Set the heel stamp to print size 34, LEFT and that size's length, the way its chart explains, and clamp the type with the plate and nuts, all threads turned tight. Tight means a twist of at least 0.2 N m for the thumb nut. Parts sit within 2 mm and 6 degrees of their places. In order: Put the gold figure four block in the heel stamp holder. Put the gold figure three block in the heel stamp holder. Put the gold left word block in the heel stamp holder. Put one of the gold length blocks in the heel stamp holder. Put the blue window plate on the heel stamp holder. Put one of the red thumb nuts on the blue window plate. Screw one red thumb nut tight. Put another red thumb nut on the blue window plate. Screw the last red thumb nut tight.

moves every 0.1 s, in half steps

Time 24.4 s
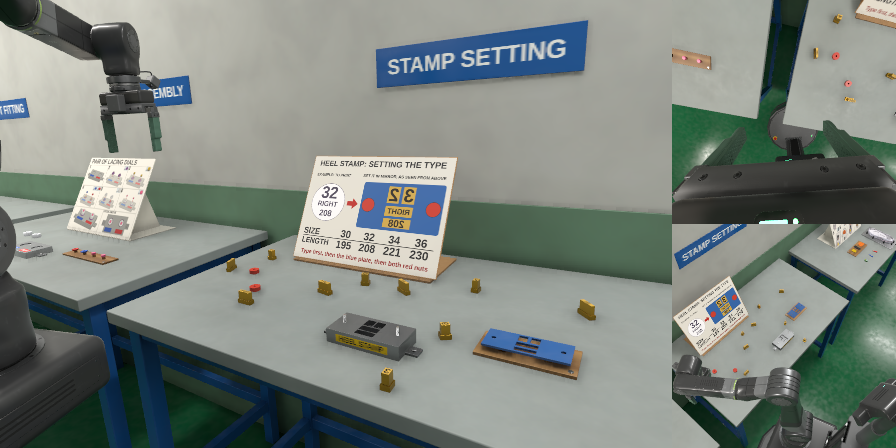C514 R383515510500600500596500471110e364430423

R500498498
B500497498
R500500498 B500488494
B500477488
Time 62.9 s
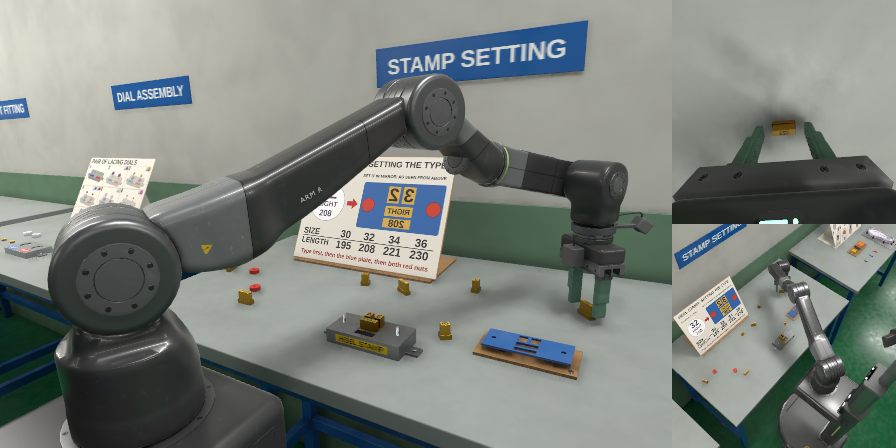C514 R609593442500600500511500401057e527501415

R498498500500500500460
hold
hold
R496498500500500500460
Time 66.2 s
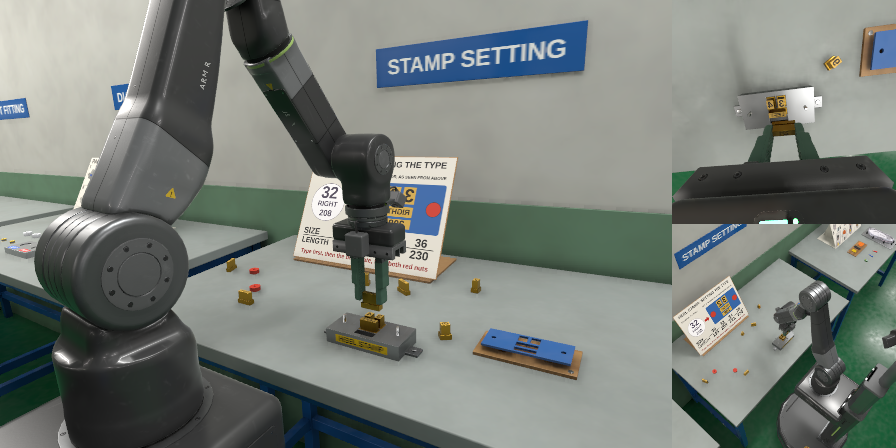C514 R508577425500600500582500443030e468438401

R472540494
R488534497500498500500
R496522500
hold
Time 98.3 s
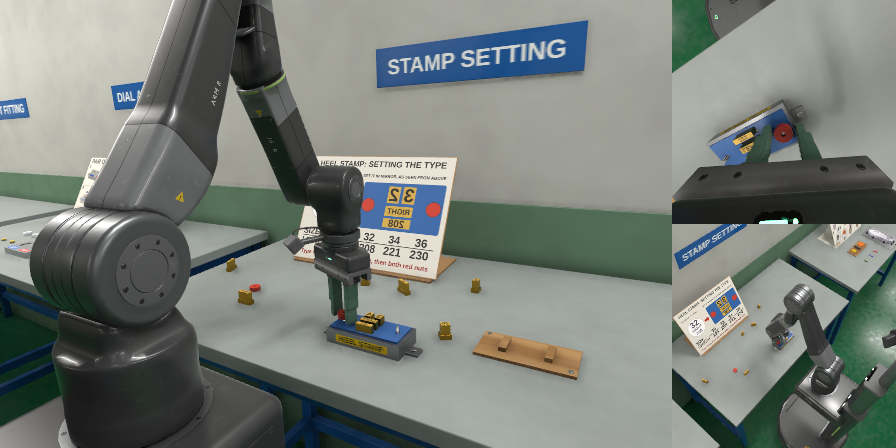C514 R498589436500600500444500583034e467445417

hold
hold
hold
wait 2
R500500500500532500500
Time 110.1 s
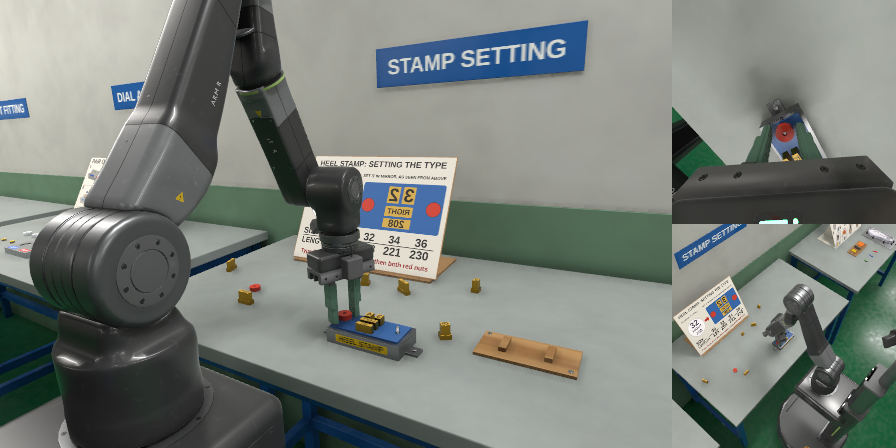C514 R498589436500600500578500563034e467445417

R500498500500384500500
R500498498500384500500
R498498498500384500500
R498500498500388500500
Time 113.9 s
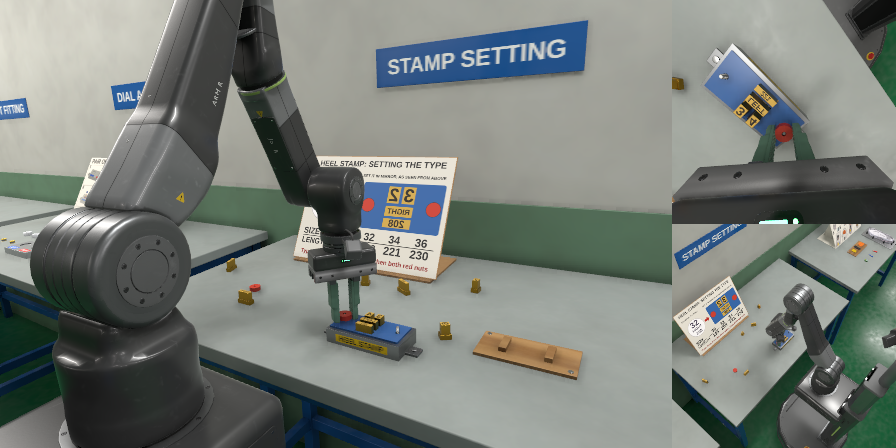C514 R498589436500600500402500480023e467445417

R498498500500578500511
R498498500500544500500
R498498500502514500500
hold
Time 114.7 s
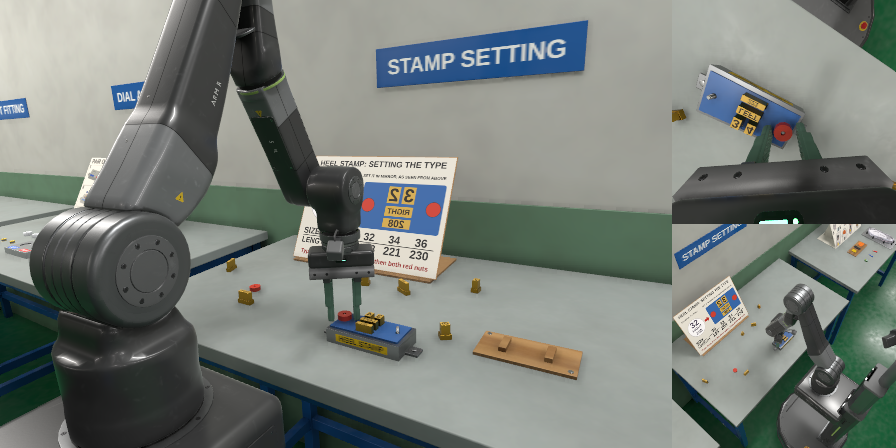C514 R498589436500600500400500493034e467445417

R500500498500392500500
R498498498500384500500
R498498498500384500500
R500500498500384500500
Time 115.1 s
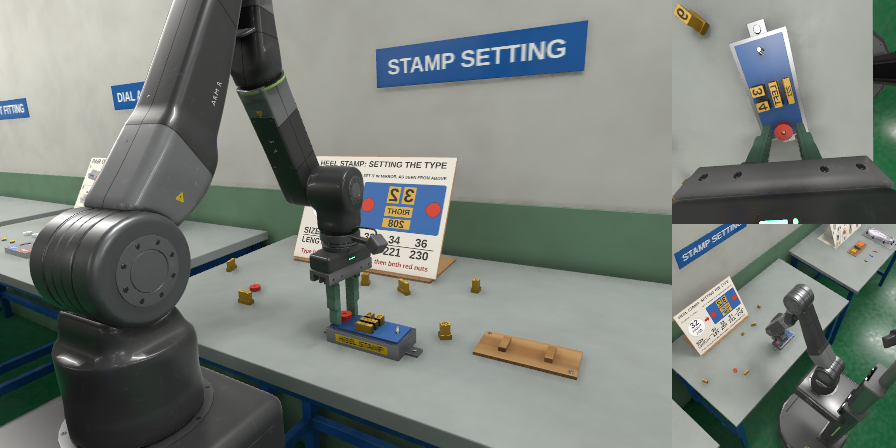C514 R498589436500600500440500420034e467445417

R500500498500384500500
R498498498500384500500
R498498498500384500500
R500500500500384500500
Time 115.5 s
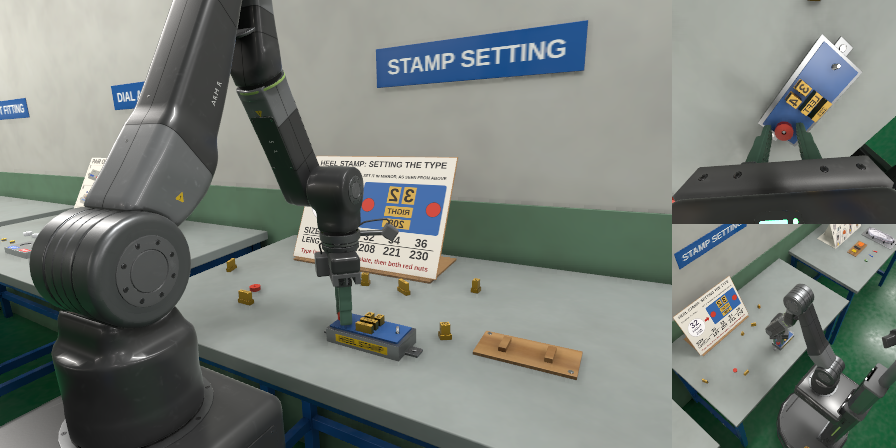C514 R498589436500600500525500403034e467445417

R500500500500384500500
R498498498500382500500
R498498498500382500500
R500498498500384500500
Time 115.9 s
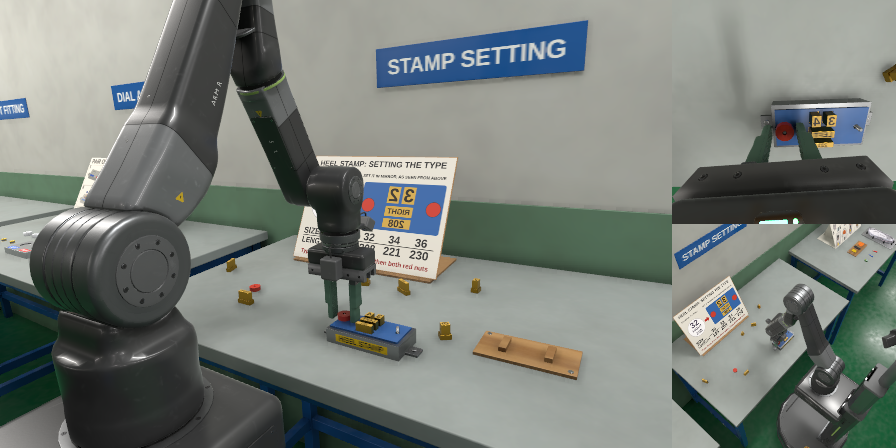C514 R498589436500600500591500459034e467445417

R500500498500384500500
R500500498500384500500
R498498498500384500500
R498498500500384500500
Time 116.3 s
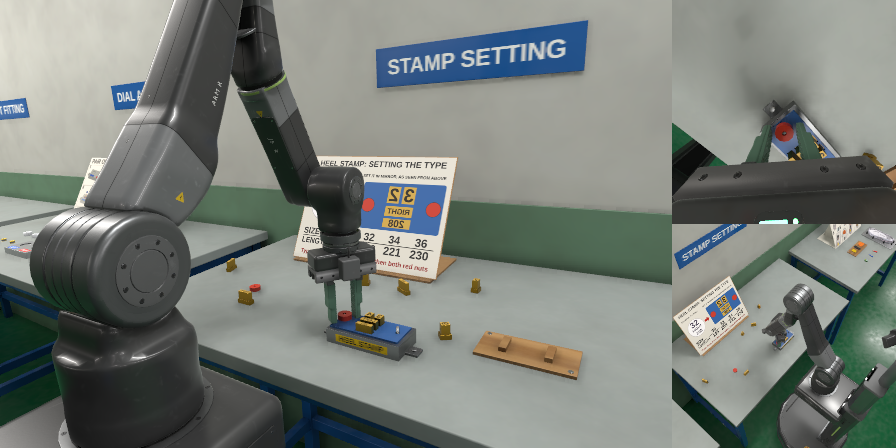C514 R498589436500600500589500546034e467445417

R500500500500384500500
R500500498502384500500
R500498498502384500500
R498498498500384498500
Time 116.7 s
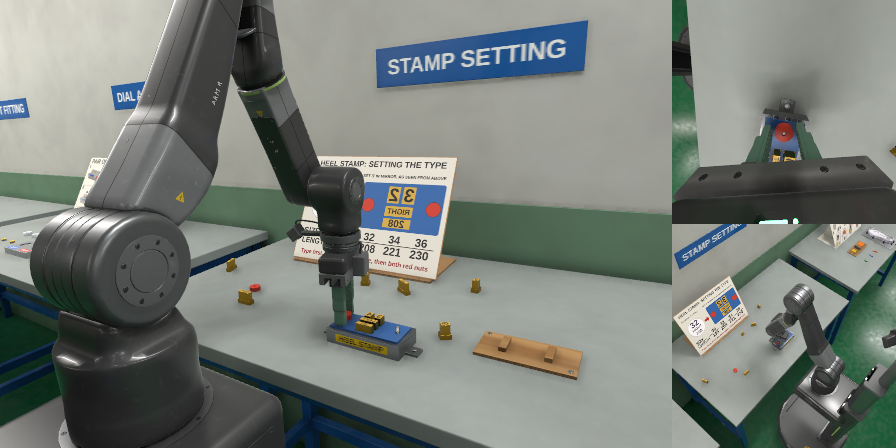C514 R498589436500600500520500598034e468445417

R498498498500386498500
R498498498500402500500
R500500498500422500466
R500500500500456500500
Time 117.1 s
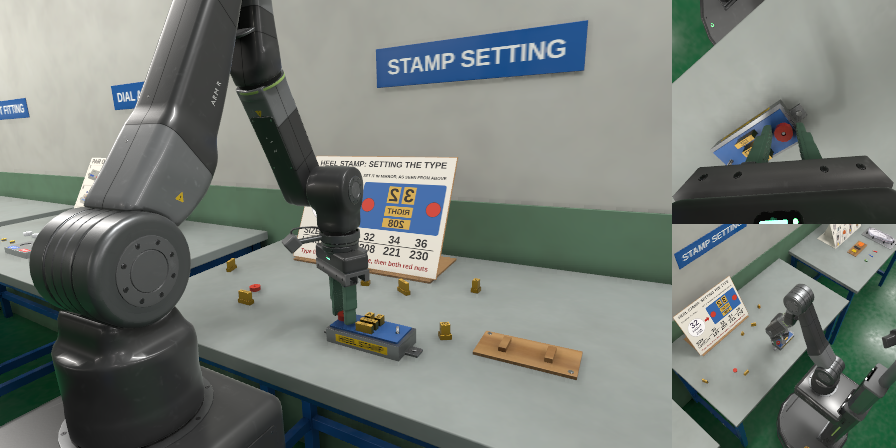C514 R498589436500600500448500586034e467445417

R500498498500486500500
hold
R498498500
hold
hold
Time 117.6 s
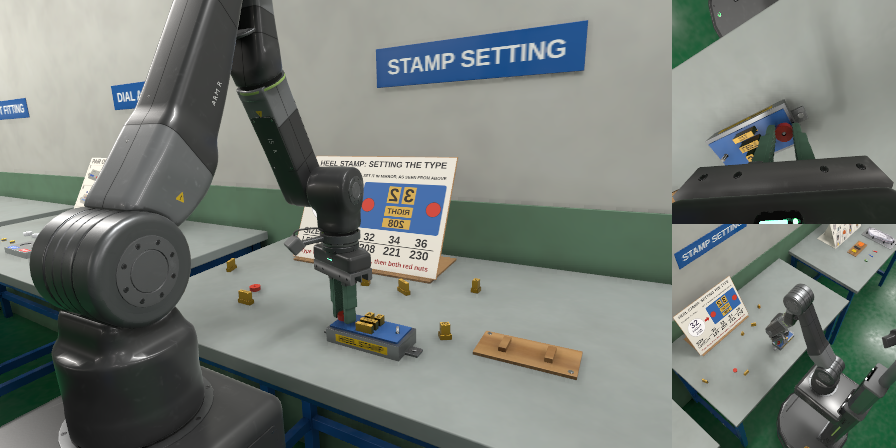C514 R498589436500600500443500582023e467445417

R498498500502526500500
R498498500502556500500
R498498500500578500500
R498498500502594500500
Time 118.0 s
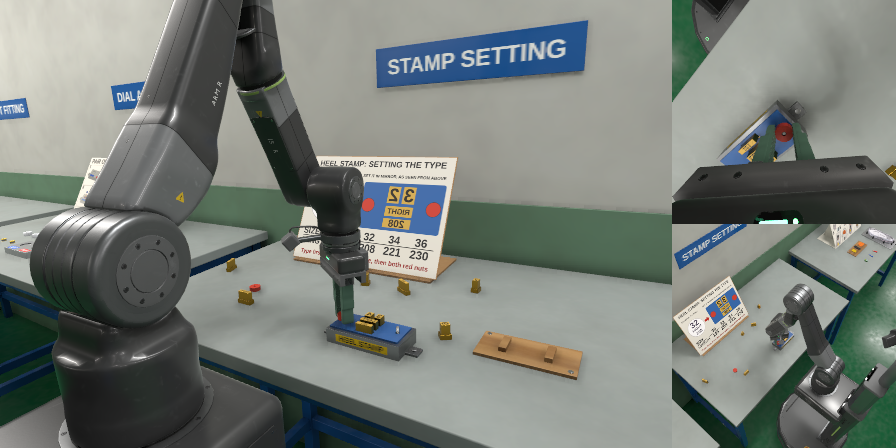C514 R498589436500600500476500597023e467445417

R498498500502602500500
R500498500500602500500
R498498498500602500500
R498498498500604500500
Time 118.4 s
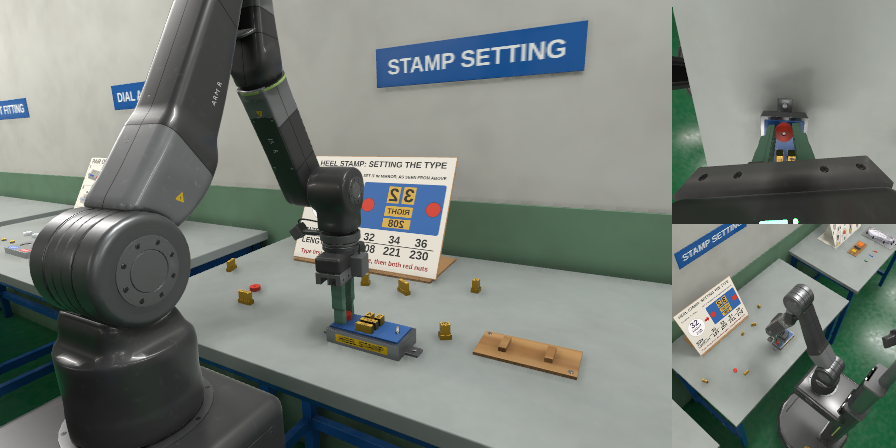C514 R498589436500600500552500586023e467445417

R498498498500602500500
R498498498500602500500
R498498498500602500500
R498498498500602500500
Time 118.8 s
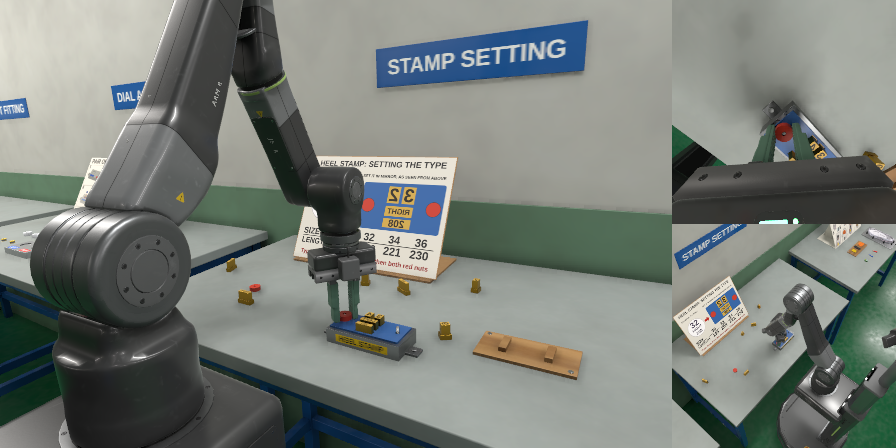C514 R498589436500600500597500524023e467445417

R498498498500602500500
R498498498500604500500
R498498498500604500500
R498498498500602500500
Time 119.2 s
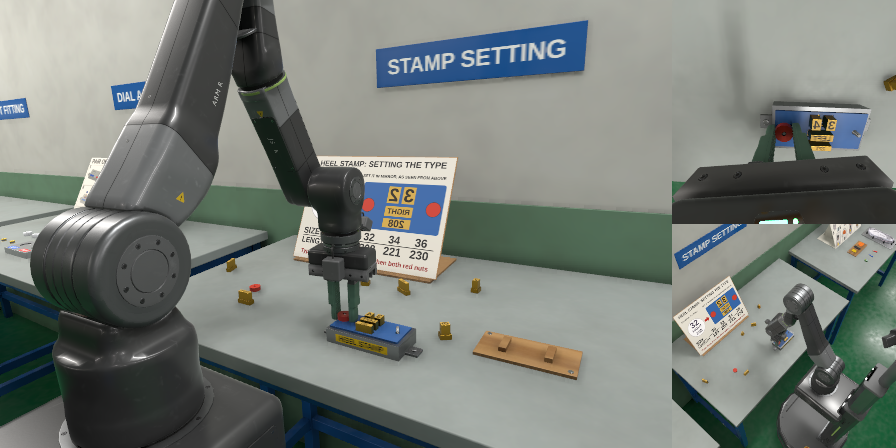C514 R498589436500600500585500448023e468445417

R498498498500602500500
R496498498500602500500
R496498498500602500500
R496498498500600500500
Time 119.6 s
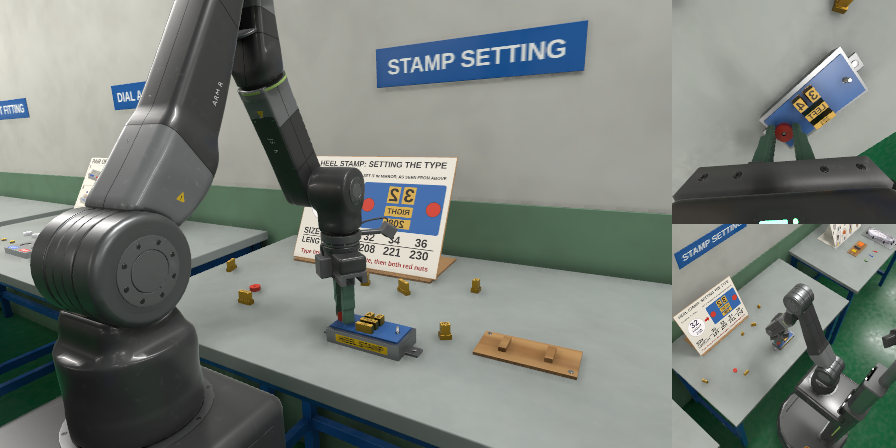C514 R498589436500600500524500403023e468445417

R496498498500592500500
R496498498500584500500
R496498498500572500500
R496498500500562500500
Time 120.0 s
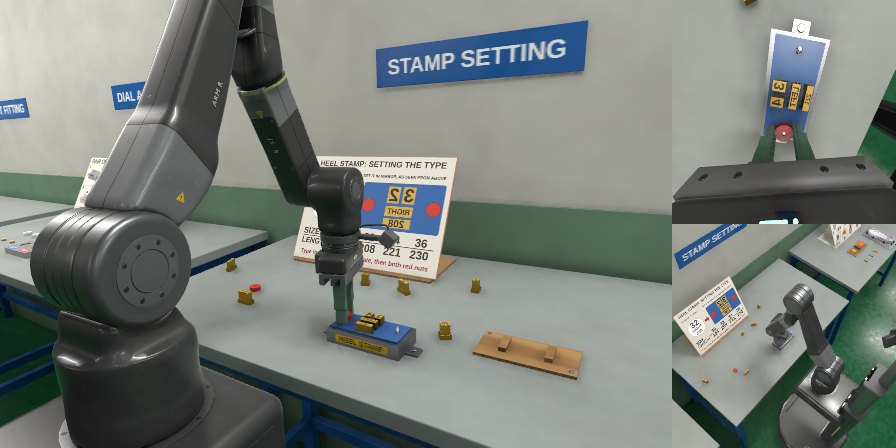C514 R498589436500600500463500407023e467445417

R498498500500554500500
R498498500502544500500
R498498498502530500500
R498498498500518500500
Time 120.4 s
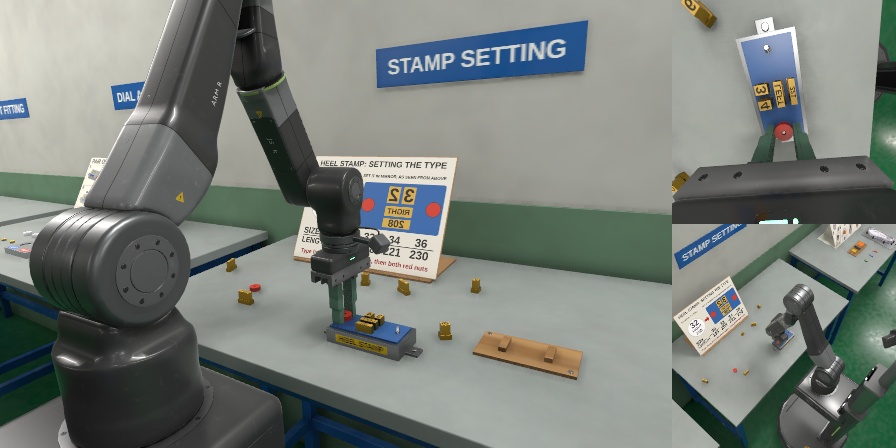C514 R498589436500600500436500423025e467445417

R500498498500512500500
R500498498500510500500
R500498498500508500500
R498498498500508500500
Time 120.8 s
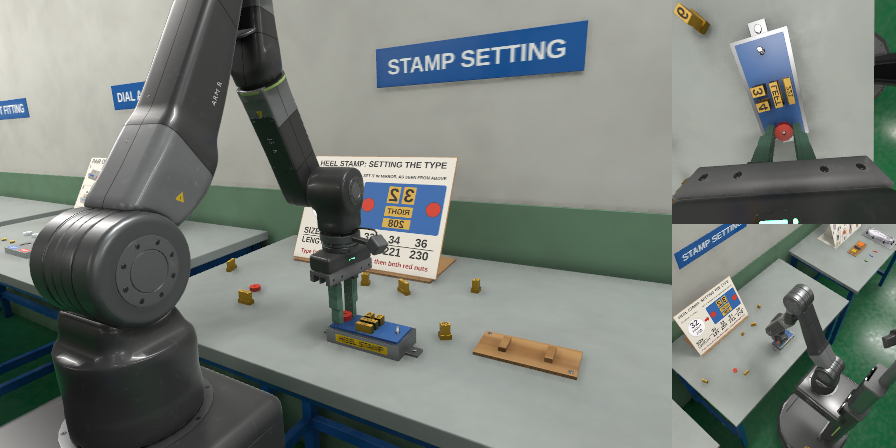C514 R498589436500600500432500427025e467445417

R498498498500508500500
hold
hold
R500498498500502500510
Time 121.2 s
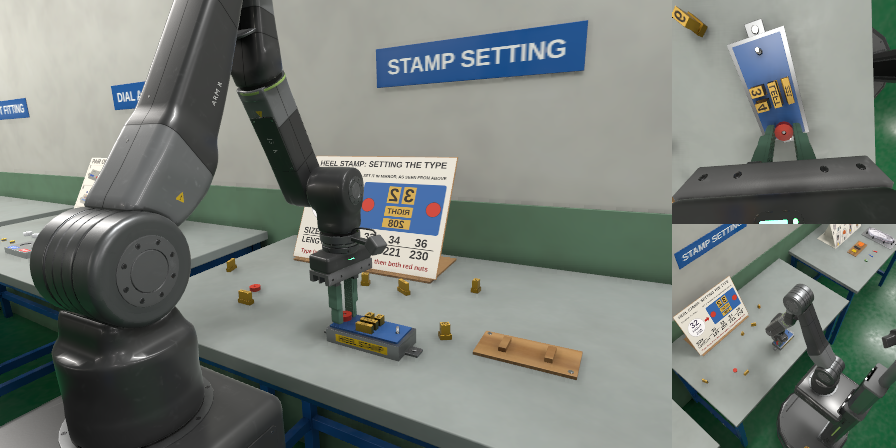C514 R498589436500600500430500428025e467445417

R500498498500502500509
hold
hold
hold
hold
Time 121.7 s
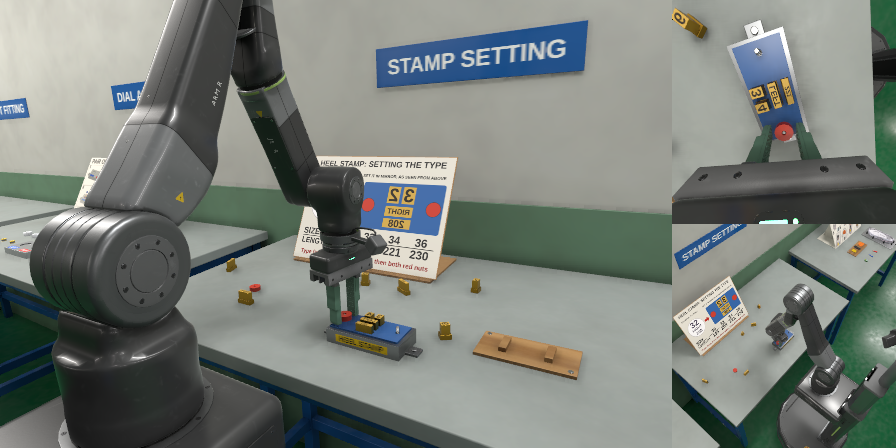C514 R498589436500600500430500429034e467445417

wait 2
R498486498
R496470500500498500517
R490460509500492500500
R481460519500486500500
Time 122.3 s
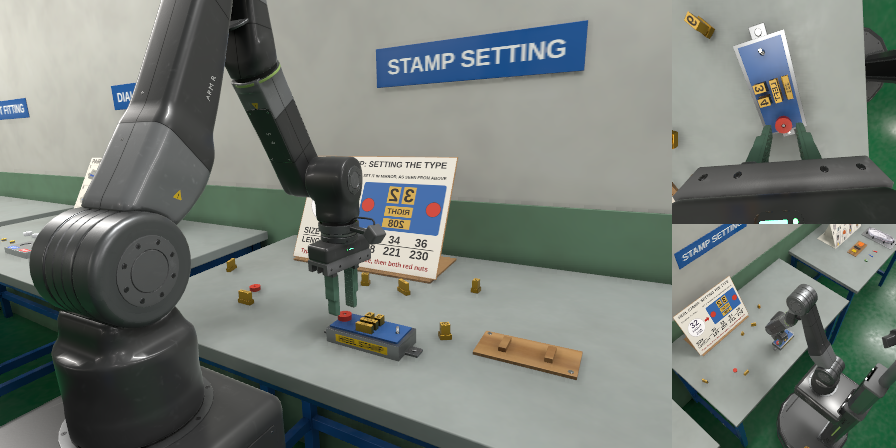C514 R497584437500600500431500427039e464442413

R462468540500472500500
R447476559500458500500
R440486568500448500500
R438492570500440500500
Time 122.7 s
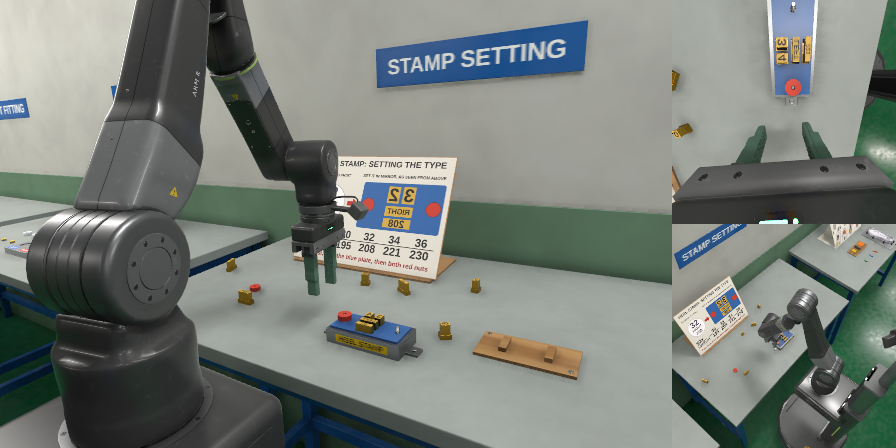C514 R487578449500600500456500410051e455440414

R438494570500436500500
R440496568500436502500
R442498566502434502500
R442498564502434502500
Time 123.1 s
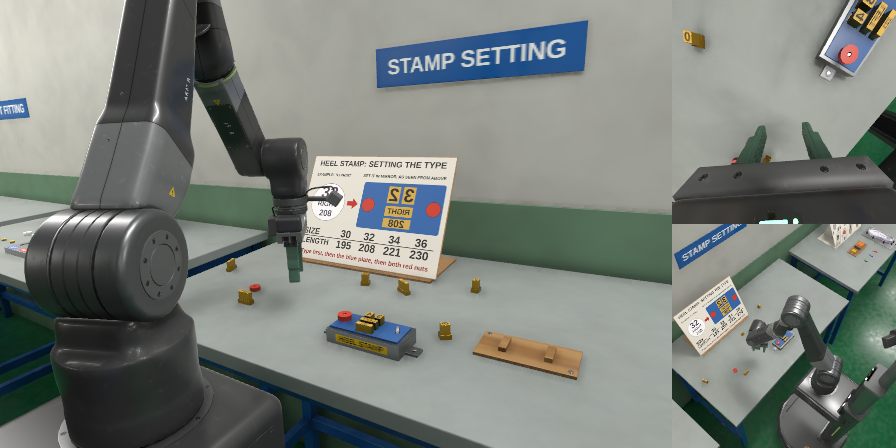C514 R473578465500600500505500400051e448442420

R442500566500434500500
R442502566500434500500
R440504568500438502500
R440504568500440502500
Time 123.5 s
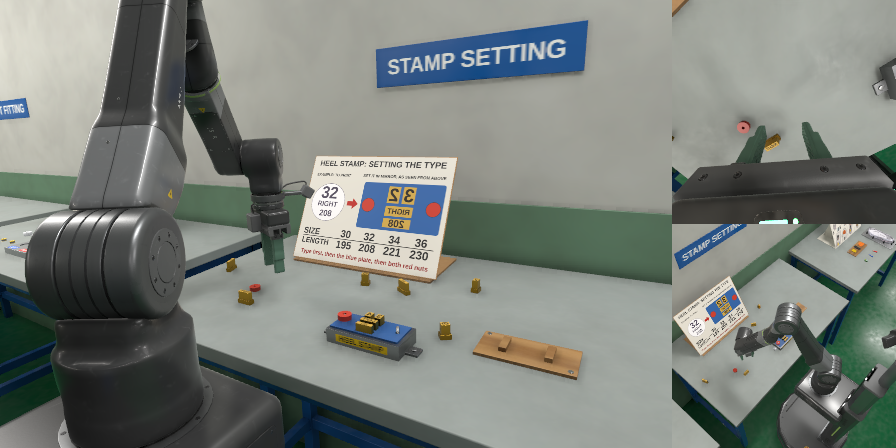C514 R460578480500600500552499415051e440446427

R442510564502448500500
R447516557502458500500
R462522542500470502500
R476528527500480502500
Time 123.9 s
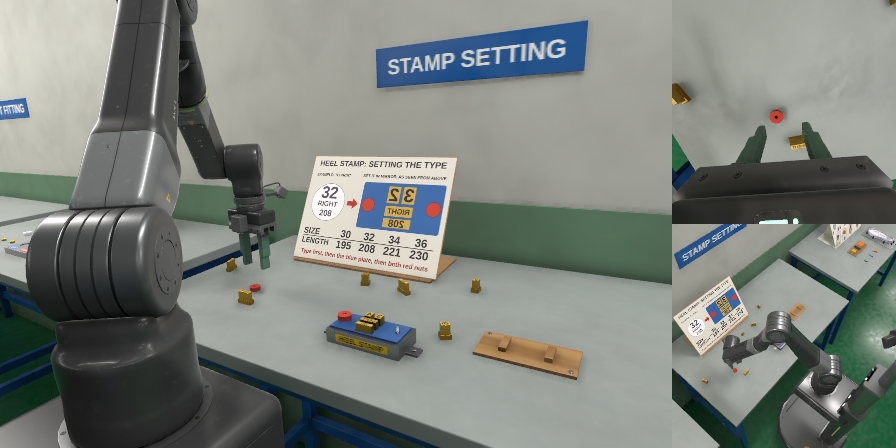C514 R449582493500600499577499437051e434452435

R489528513502490500500
R496522502
hold
hold
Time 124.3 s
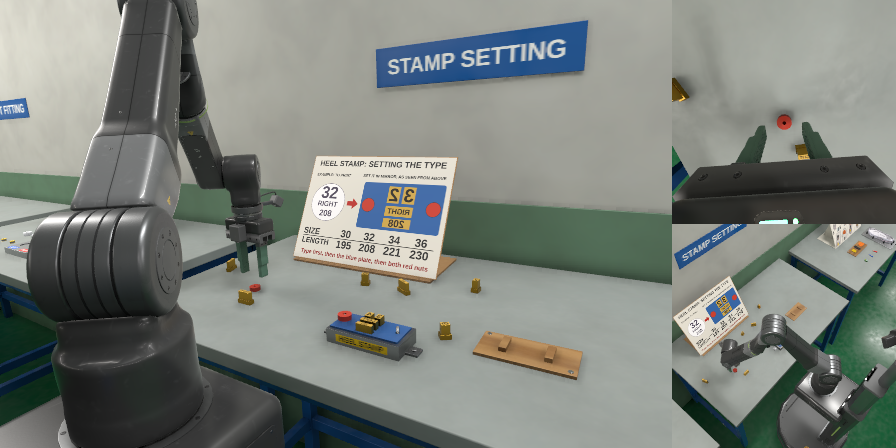C514 R447587495500600500580500440051e433456439

hold
R502500498
hold
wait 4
R502496496
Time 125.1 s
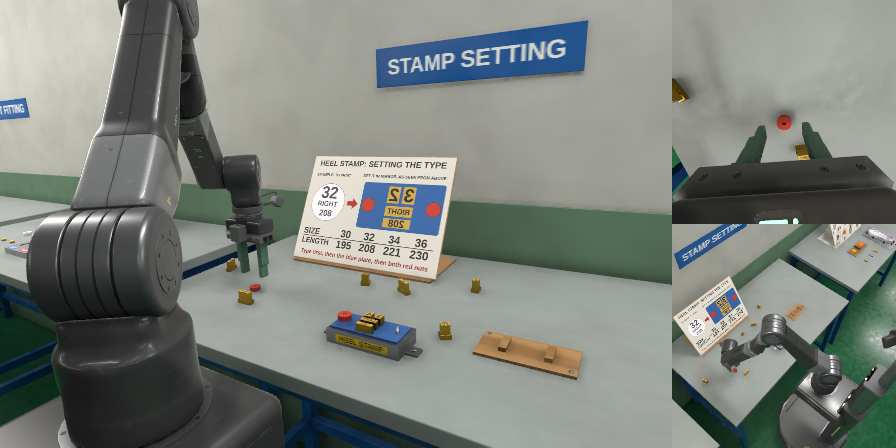C514 R447587495500600500580500440051e433456439

hold
R502498496
hold
hold
R500510496
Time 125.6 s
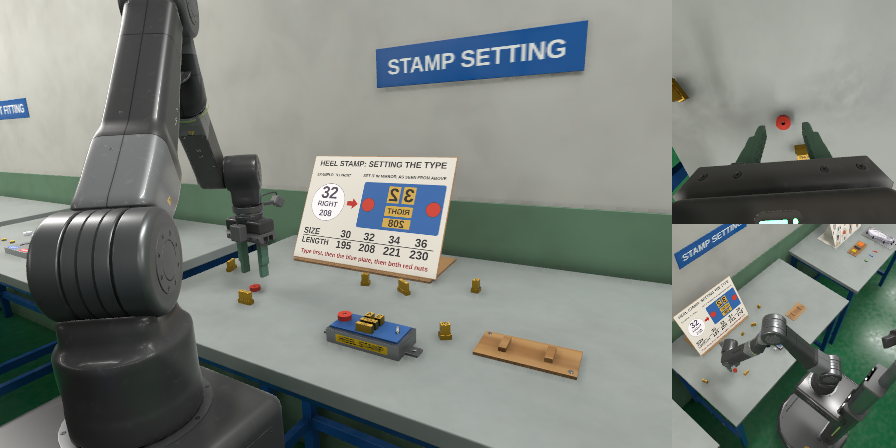C514 R447587495500600500580500440051e434456439

R498524494
R498534496
R500536498
R500526496
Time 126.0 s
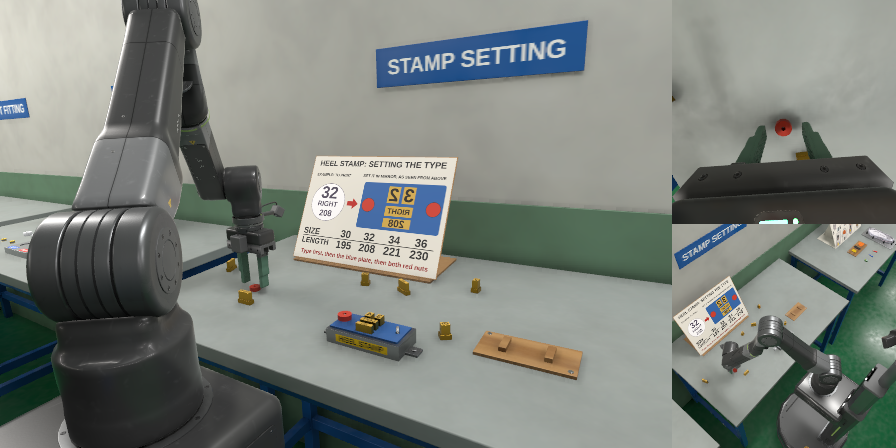C514 R447594494500600500580500440051e433460443

R500514496
hold
R502502498
R502500498500500500460
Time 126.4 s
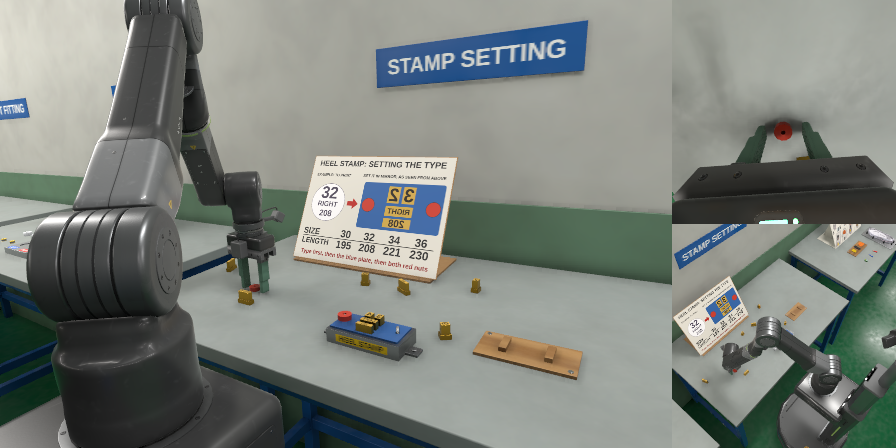C514 R447596494500600500580500440051e433461444

R500498498500500500460
R500498498500500500460
R500498498500500500460
hold
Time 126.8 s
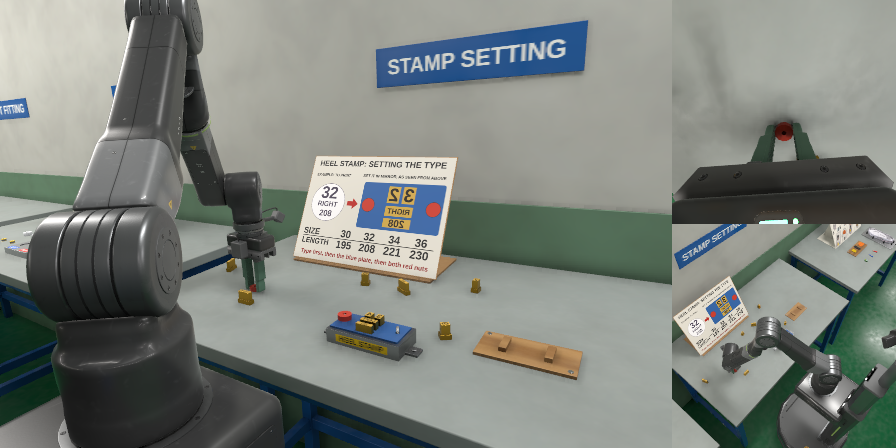C514 R447596494500600500580500440025e433461444

hold
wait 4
R502484496
R502466496500498502500
R509444487500488502500
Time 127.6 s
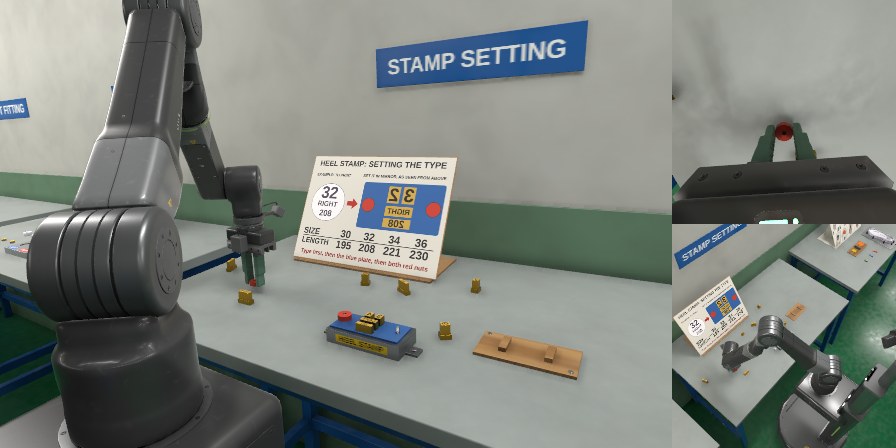C514 R447591494500600500581500442025e433459442

R521428479500474500500
R540430458500462500500
R559442440500452500500
R568458430500444500500
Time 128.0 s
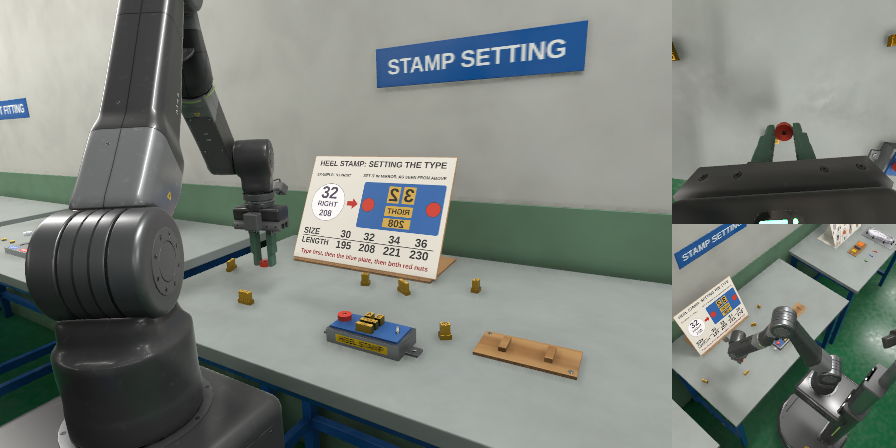C514 R457578484499600500595501470025e438448430

R570474428500440498500
R570486428500438498500
R570490430500436500500
R568494430500434500500
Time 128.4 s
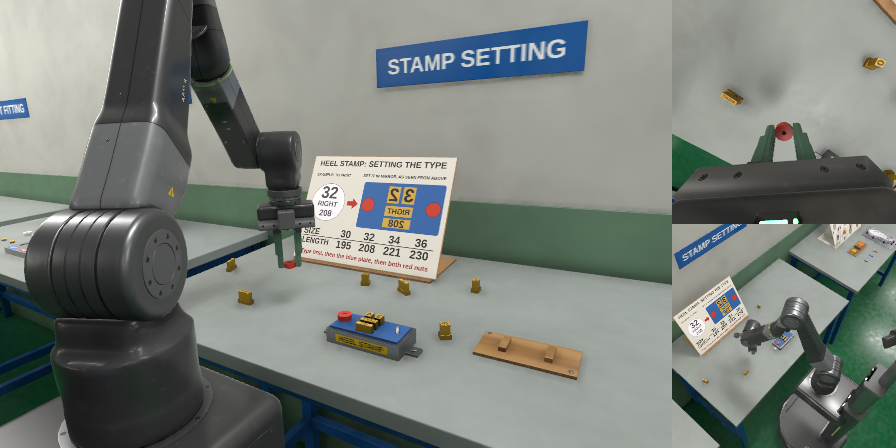C514 R473575468499600501598501518025e446442420

R568498430500434498500
R568500432500434498500
R568498432500434498500
R566498430500434498500
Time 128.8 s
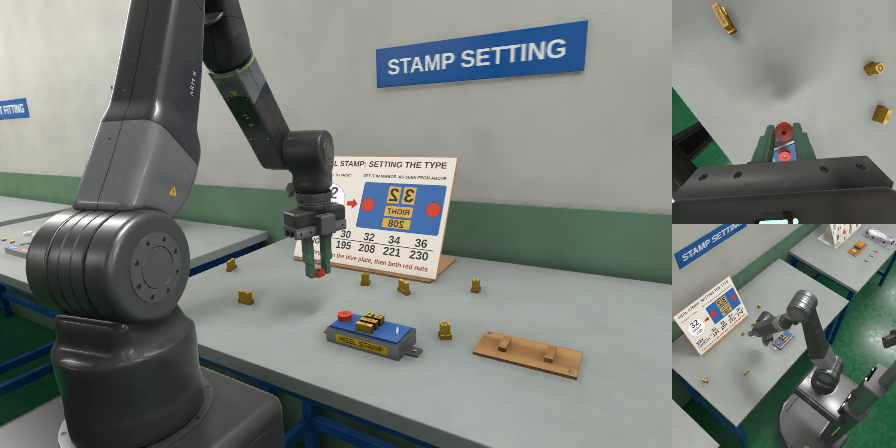C514 R488575453499600501577500564025e454440413

R568500430500434498500
R570500430498436498500
R570500428498438498500
R572502426500442500500
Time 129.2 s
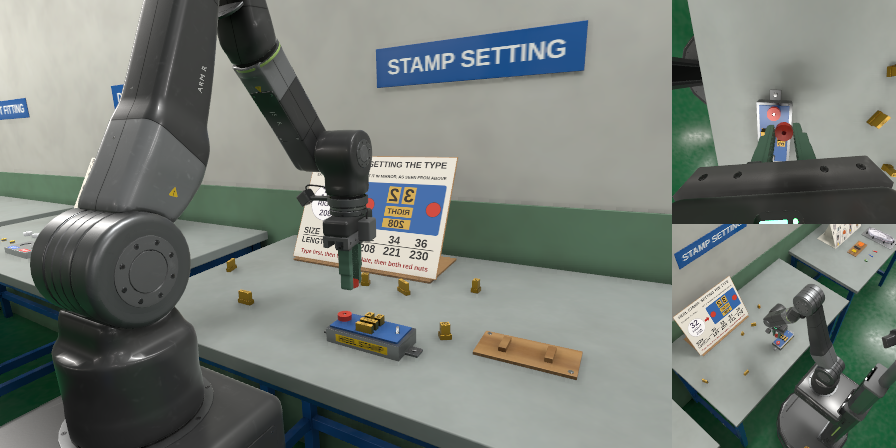C514 R504575437499600500539500592025e463439407

R572506428500446500500
R566510434500454498500
R555514443500464498500
R540522458500476498500
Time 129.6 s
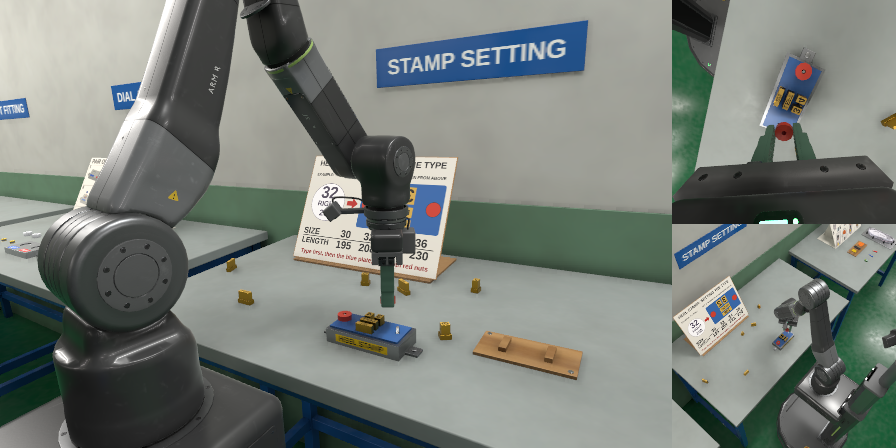C514 R517578424499600501508499600025e472440402

R525532475498484498500
R511530487
R502522496500498500500
R498510500
